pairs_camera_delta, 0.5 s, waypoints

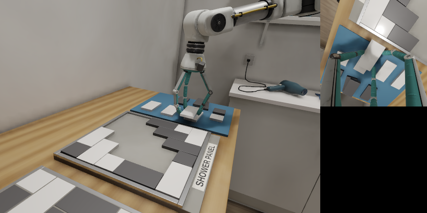R 102 12 701, -6 94 34, -91 -19 36, 62, tips 0 -39 200, 31 19 199, -31 18 199. Base. Camera 303, 8 -93 -36

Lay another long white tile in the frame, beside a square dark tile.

position x=-56 y=+38 z=-134 rotation rx=-2.2 ry=+1.7 rz=-4.9 grip=-15 thumb thumb_x=+0 thumb_y=+8 thumb_z=-1 index index_x=-1 index_y=-5 index_z=+0 middle middle_x=+2 middle_y=-5 middle_z=-1 | base forward=+0 left=+0 turn_left=+0.0
